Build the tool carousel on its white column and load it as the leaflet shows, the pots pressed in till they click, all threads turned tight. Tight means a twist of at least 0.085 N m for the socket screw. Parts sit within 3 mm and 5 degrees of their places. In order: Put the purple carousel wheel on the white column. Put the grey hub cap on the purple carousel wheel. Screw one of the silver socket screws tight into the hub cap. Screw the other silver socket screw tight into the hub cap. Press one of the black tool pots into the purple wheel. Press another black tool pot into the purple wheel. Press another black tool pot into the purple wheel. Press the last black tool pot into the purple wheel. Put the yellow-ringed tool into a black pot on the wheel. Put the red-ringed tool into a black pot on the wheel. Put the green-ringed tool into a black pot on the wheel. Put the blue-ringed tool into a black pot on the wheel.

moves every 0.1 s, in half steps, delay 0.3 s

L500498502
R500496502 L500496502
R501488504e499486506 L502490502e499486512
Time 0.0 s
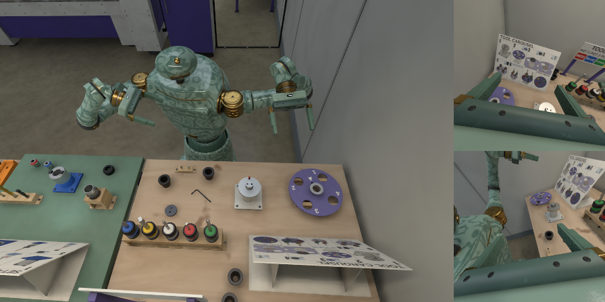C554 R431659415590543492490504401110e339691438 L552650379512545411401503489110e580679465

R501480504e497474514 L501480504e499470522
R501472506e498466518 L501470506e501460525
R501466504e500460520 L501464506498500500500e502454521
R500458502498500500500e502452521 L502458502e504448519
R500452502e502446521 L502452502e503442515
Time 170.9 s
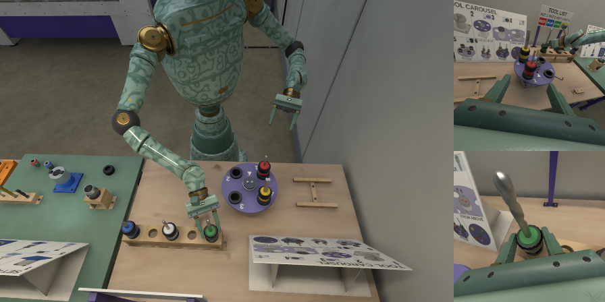C554 R483711315529558424407500464049e410647391 L549684414465541416408500539075e580669531

R510398521
R523408538
R538432559496498499500
R549452576
R554460583498496500500
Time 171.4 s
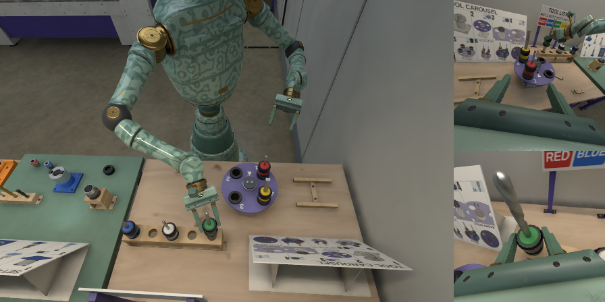C554 R484693318529558424407500464049e405638390 L549683413465541416408500539075e580669531

R556464584
R556472584498498498500
R550484580497498497500
R538490561
R524494540498498498500
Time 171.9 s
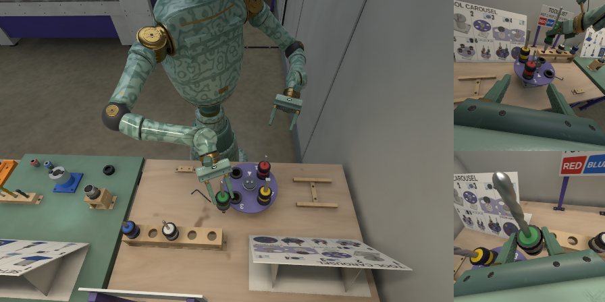C554 R497683339530559425408499462049e410639389 L549684413464541416408500539075e580669531

R512494519
hold
hold
hold
hold
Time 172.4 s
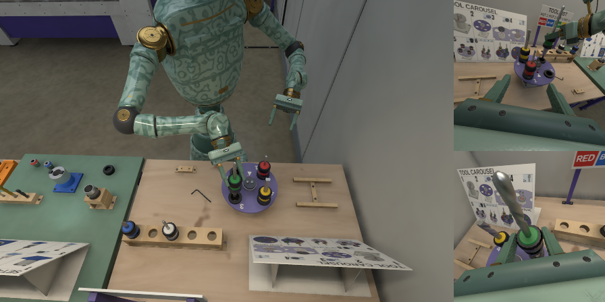C554 R505683351532558425408500461049e415642389 L549684413464541416408500539075e580669531

hold
hold
R499492504
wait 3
R498508502
R498522502
R497538503
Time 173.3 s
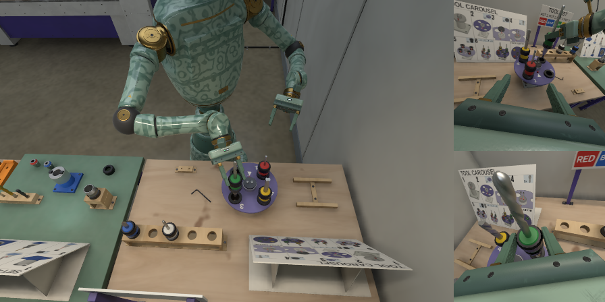C554 R505682351532558425408500461049e415642388 L549684413465541416408500539075e580669531

R497548503e505514503
R497554503
R498548502
R499538504
R499526504
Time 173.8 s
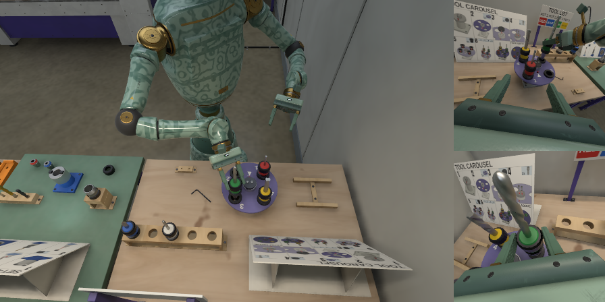C554 R505691351532558425408500461049e416645389 L549684413464541416408500539075e580669531

R497520503
R497516503
hold
R499500504
hold
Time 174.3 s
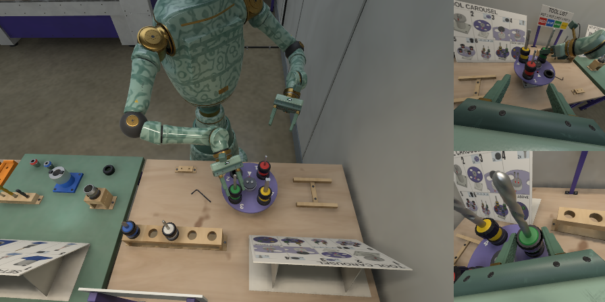C554 R505702351532558425408500461049e417649391 L549684413465541416408500539075e580669531

hold
R500496502
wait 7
R500498502500500500514
hold
hold
hold
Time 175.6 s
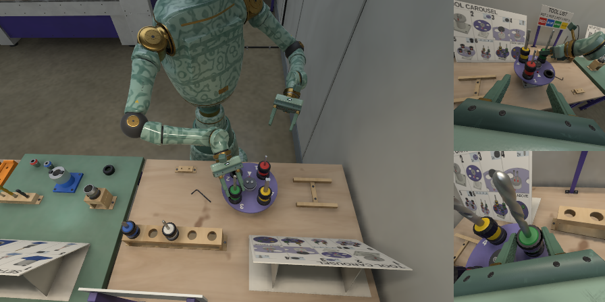C554 R505703351532558425408500461061e418649391 L549684413464541416408500539075e580669531

R497498503
R493488513
R484474527
R470456547498502500497
R453452549498508500500
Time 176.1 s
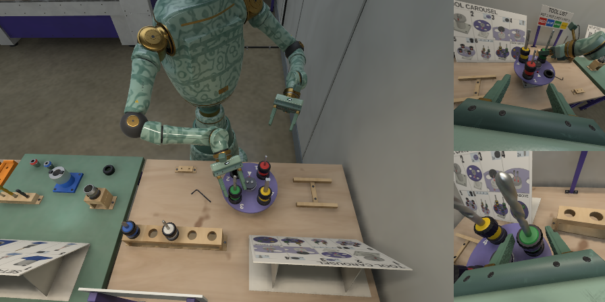C554 R504702352532558425408500461063e417649391 L549684413464541416408500539075e580669531

R424472512500522502500
R402496473500534502500
R393510455500538500500
R390514452500538500500
R390512452500540502500
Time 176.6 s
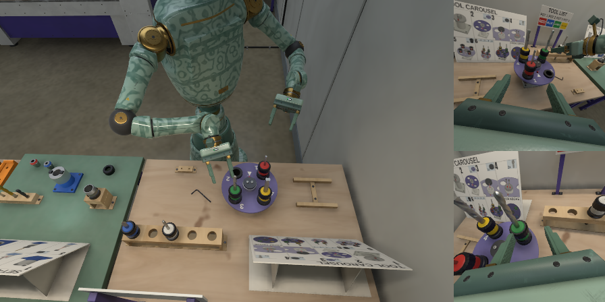C554 R491694358524557422404500471060e409647392 L549683414464540416408500539075e580669531

R391512454500540502500
R393512455498538500500e468478507
R391512456500538500500
R393510456500538500500
R393512456500538502500
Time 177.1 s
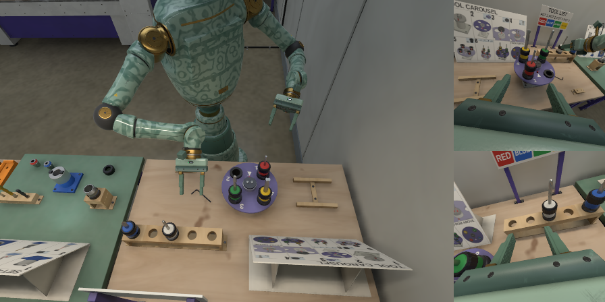C554 R461698345494557418400500507060e396644395 L549683414464541416408500539075e580669531

R395512457500538502500
R394512459500538500500
R396510461500538500500
R404508463500534500500
R430506473500526500500
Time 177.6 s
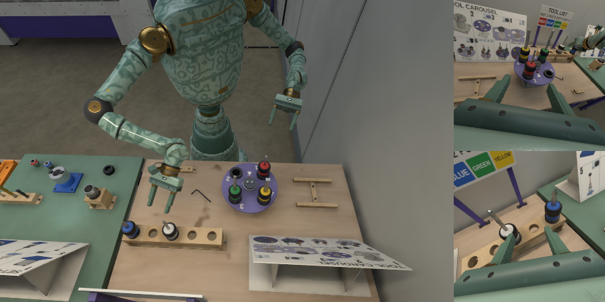C554 R431701333466557425409500542060e389639397 L549684414465541416408500539075e580669531

R456504484500516502500
R481502494
R494498499500502500500
hold
hold
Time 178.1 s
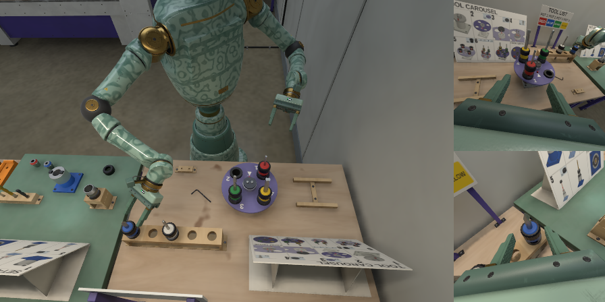C554 R412703326449557436422500562060e387638398 L549684414465541416408500539075e580669531

hold
hold
R502500500
R502502500
hold
R500500500
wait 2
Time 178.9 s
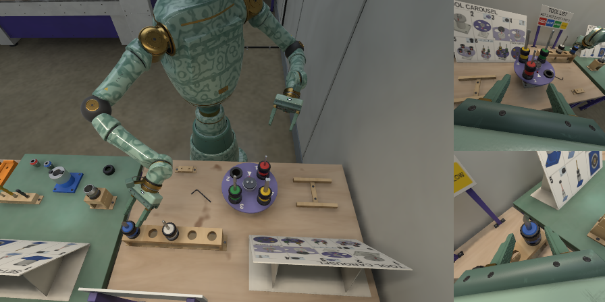C554 R412704326448557436422500563060e387638398 L549683414465541416408500539075e580669531

R497504497
R492512490
R487520485
R482528480
R482528478
R485522483500498498496
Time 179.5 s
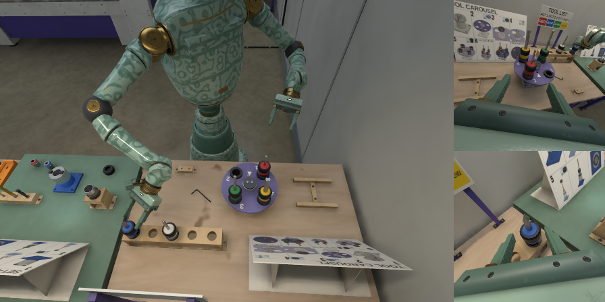C554 R410706324448557436422500563060e388639398 L549683414465541416408500539075e580669531

R490514490
hold
R498500500
hold
hold
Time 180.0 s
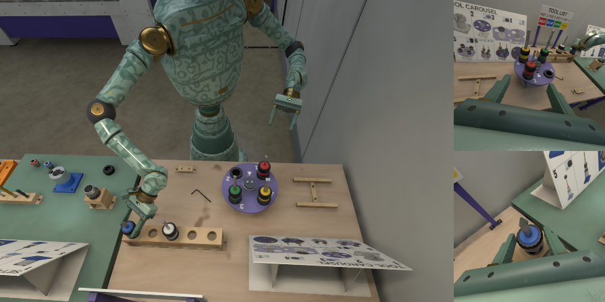C554 R407712319449558436422500562056e390641398 L549683414465541416408500539075e580669531

R500500500500500500460
R500500500500500500460
R500500500500500500460
R500500500500500500490
R500500500500500500490
R500500500500500500490
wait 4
R500484500
R500466500
R498432500498502502500
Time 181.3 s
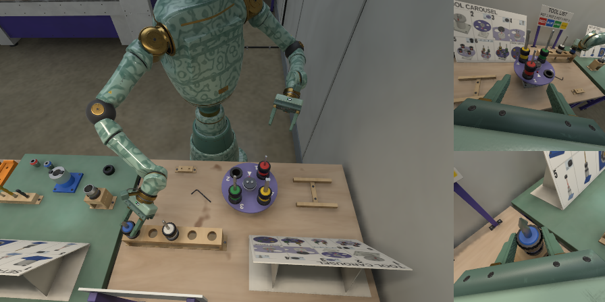C554 R406712319449558436422500562049e390642398 L549683414465541416408500539075e580669531

R503406505498500502500
R522404513498492502500
R542422523498486502500
R564454536498478500500
R582476546498470500500
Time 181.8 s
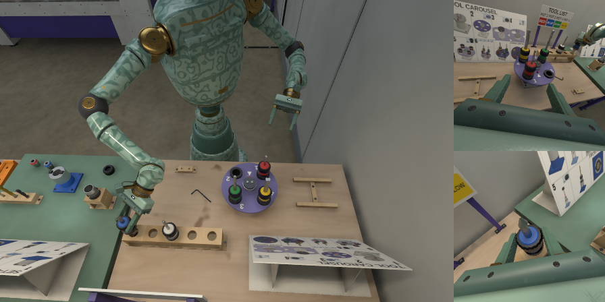C554 R409695321451558435420500560049e384634399 L549683413465541416408500539075e580669531

R591486554498468500500
R593486555498468500500e510502494
R593486553498468500500e514504491
R595488555498468500500
R594488557500468500500
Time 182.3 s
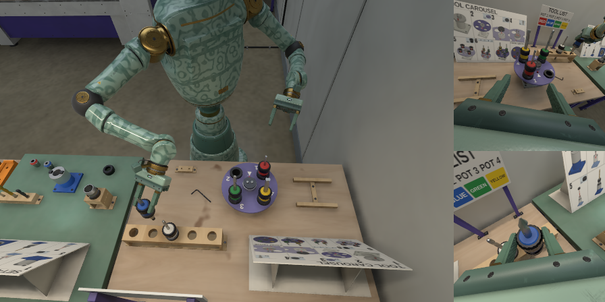C554 R428689332468558425408500540049e382632400 L549684413464541416408500539075e580669531

R593486555500466500500
R595486555498466500500
R594488557498466500500
R594488559498466500500
R592488559498468500500
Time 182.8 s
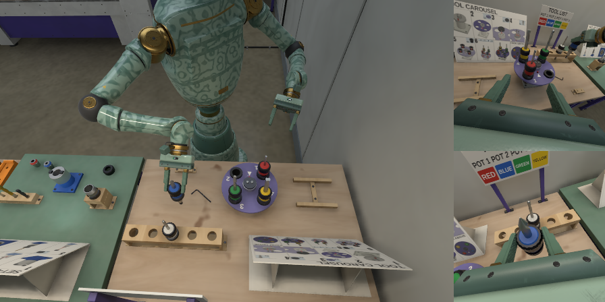C554 R453687346492558419401500510049e387635397 L549683413465541416408500539075e580669531

R592488559500468500500e546520485
R594488559500468500500e548518486
R592486559498468500500e550520488
R589488560498466498500e551518491
R588488558500468498500
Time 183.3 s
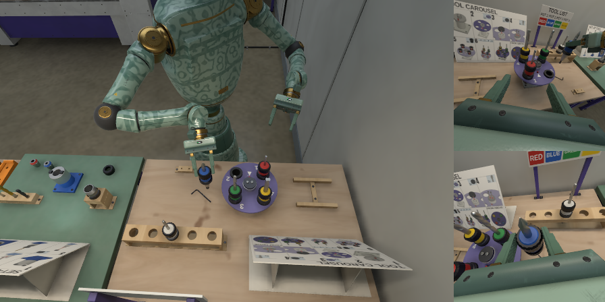C554 R482685363519558421403500476049e401643393 L549683413465541416408500539075e580669531

R580488554500472500500
R563490542498478500500
R537492526498486498500
R515492514500492498500
hold
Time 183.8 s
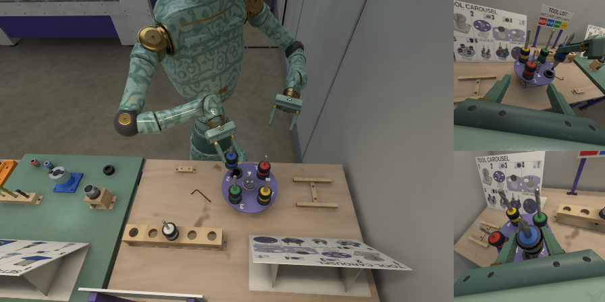C554 R504683377539558428412500452049e413647391 L549684413465541416408500539075e580669531

hold
hold
R498508502
R497522503
R495538503498500500500
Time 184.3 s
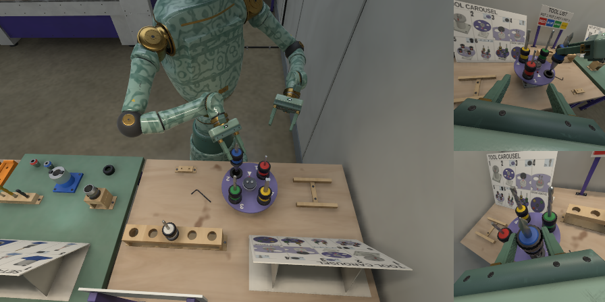C554 R507683379543558431415500447049e416648391 L549684413464541416408500539075e580669531

R495550503
R495554503
R497550503
R497538503
R497528503
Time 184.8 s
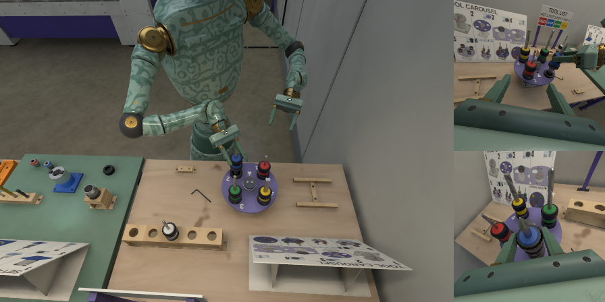C554 R507693379543557430415500447049e415651392 L549684413465541416408500539075e580669531

R500520502
R500516502
hold
R497502503
hold
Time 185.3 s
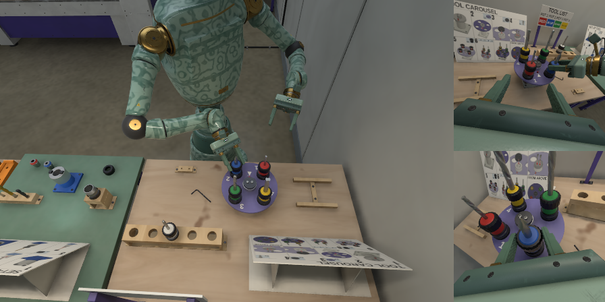C554 R507703379543557430415500447049e416655394 L549684413465541416408500539075e580669531

hold
R500496502500500500500
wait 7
R500498502500500500515
hold
hold
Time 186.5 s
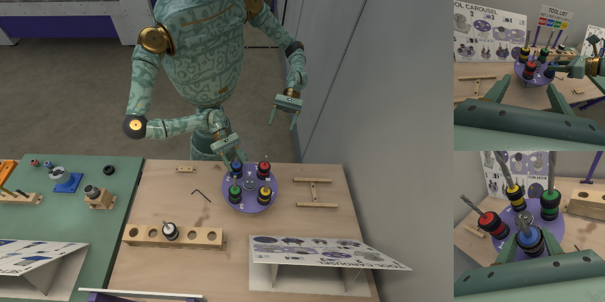C554 R507703379543557430415500447049e416656394 L549684413464541416408500539075e580669531

hold
R498498502
R491490512
R482478525498500500500
R470458543
R456444552
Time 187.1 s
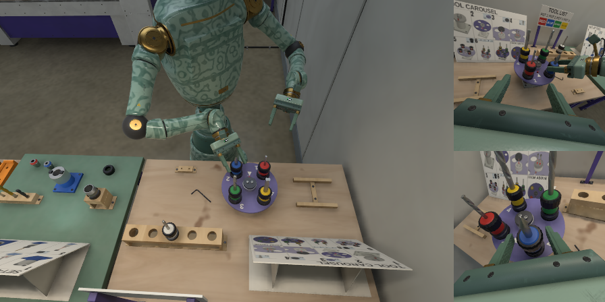C554 R507703379543557430415500447064e415656394 L549684414465541416408500539075e580669531

R437446536
R427454515
R440466502
R461480500500502500500
R482490498
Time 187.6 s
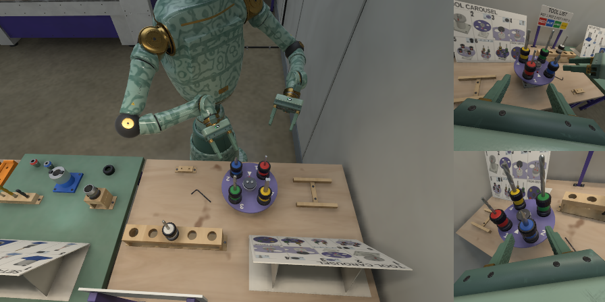C554 R494691389543556430415500447064e404652395 L549684414464540416408500539075e580669531

hold
hold
hold
hold
R500500502
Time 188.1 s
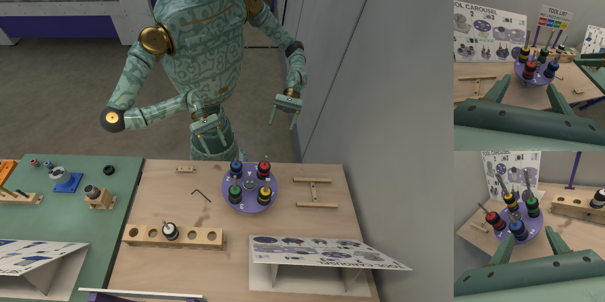C554 R487687389543556429415500448064e399648396 L549684414464541416408500539075e580669531

hold
hold
hold
hold
hold
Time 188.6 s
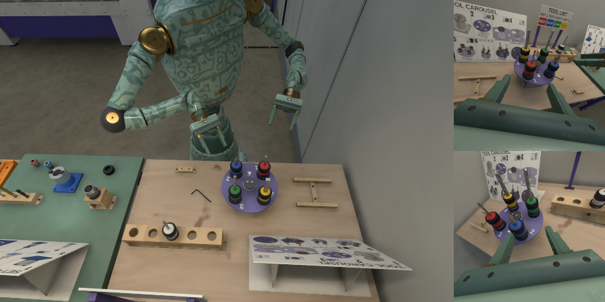C554 R487687389543556429415500448064e399649396 L549683414464541416408500539075e580669531

hold
hold
hold
hold
hold
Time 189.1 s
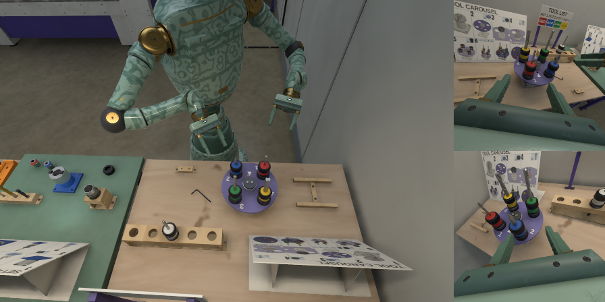C554 R487687389543556429415500448064e399649396 L549683414464541416408500539075e580669531

done
